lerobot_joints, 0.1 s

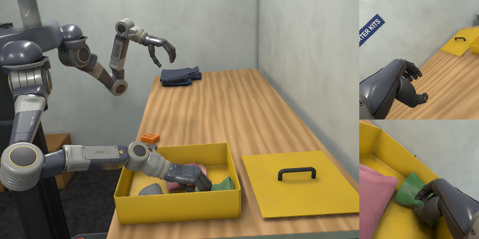R joints 74 60 -111 93 5 -31 65, 560 -295 33, 34 1 -94, 94 1 34, 9, tips 15 38 123, 21 61 125, 5 62 124, -13 58 122, -28 60 110. L joints 61 53 -29 123 60 -99 5, 449 285 330, 33 -8 -94, -91 24 -34, 46, tips 15 -16 124, 21 -77 126, 4 -78 126, -13 -78 121, -28 -80 109. Torso joints 587. Base. Camera 561 -1159 639, -5 93 -38, 100 2 -8
{"right_j1.pos": 73.9, "right_j2.pos": 60.2, "right_j3.pos": -110.8, "right_j4.pos": 92.8, "right_j5.pos": 5.1, "right_j6.pos": -30.7, "right_j7.pos": 65.1, "right_grip.pos": 9, "right_thumb_x.pos": 14.9, "right_thumb_y.pos": 37.6, "right_thumb_z.pos": 122.6, "right_index_x.pos": 20.8, "right_index_y.pos": 60.5, "right_index_z.pos": 124.8, "right_middle_x.pos": 4.6, "right_middle_y.pos": 62.4, "right_middle_z.pos": 124.0, "right_ring_x.pos": -12.7, "right_ring_y.pos": 58.0, "right_ring_z.pos": 121.9, "right_little_x.pos": -27.9, "right_little_y.pos": 60.3, "right_little_z.pos": 109.5, "left_j1.pos": 60.7, "left_j2.pos": 52.6, "left_j3.pos": -29.2, "left_j4.pos": 122.6, "left_j5.pos": 60.1, "left_j6.pos": -99.4, "left_j7.pos": 4.8, "left_grip.pos": 48, "left_thumb_x.pos": 14.5, "left_thumb_y.pos": -16.5, "left_thumb_z.pos": 124.1, "left_index_x.pos": 21.5, "left_index_y.pos": -76.7, "left_index_z.pos": 125.5, "left_middle_x.pos": 4.1, "left_middle_y.pos": -77.7, "left_middle_z.pos": 125.5, "left_ring_x.pos": -12.9, "left_ring_y.pos": -77.9, "left_ring_z.pos": 121.5, "left_little_x.pos": -27.7, "left_little_y.pos": -80.0, "left_little_z.pos": 109.5, "t1.pos": 586.9, "forward.pos": 0.0, "left.pos": 0.0, "turn_left.pos": 0.0}

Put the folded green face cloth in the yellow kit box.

{"right_j1.pos": 75.4, "right_j2.pos": 61.2, "right_j3.pos": -112.6, "right_j4.pos": 94.8, "right_j5.pos": 4.9, "right_j6.pos": -31.2, "right_j7.pos": 66.3, "right_grip.pos": 0, "right_thumb_x.pos": 16.5, "right_thumb_y.pos": 46.4, "right_thumb_z.pos": 119.6, "right_index_x.pos": 20.4, "right_index_y.pos": 54.5, "right_index_z.pos": 123.0, "right_middle_x.pos": 3.7, "right_middle_y.pos": 61.4, "right_middle_z.pos": 123.6, "right_ring_x.pos": -12.7, "right_ring_y.pos": 58.5, "right_ring_z.pos": 121.6, "right_little_x.pos": -27.9, "right_little_y.pos": 60.8, "right_little_z.pos": 109.6, "left_j1.pos": 60.7, "left_j2.pos": 52.5, "left_j3.pos": -29.2, "left_j4.pos": 122.6, "left_j5.pos": 60.1, "left_j6.pos": -99.4, "left_j7.pos": 4.8, "left_grip.pos": 48, "left_thumb_x.pos": 14.7, "left_thumb_y.pos": -16.3, "left_thumb_z.pos": 124.1, "left_index_x.pos": 21.4, "left_index_y.pos": -76.1, "left_index_z.pos": 125.5, "left_middle_x.pos": 4.1, "left_middle_y.pos": -77.7, "left_middle_z.pos": 125.5, "left_ring_x.pos": -12.8, "left_ring_y.pos": -78.1, "left_ring_z.pos": 121.5, "left_little_x.pos": -27.6, "left_little_y.pos": -80.2, "left_little_z.pos": 109.5, "t1.pos": 587.0, "forward.pos": -0.1, "left.pos": 0.2, "turn_left.pos": 0.0}
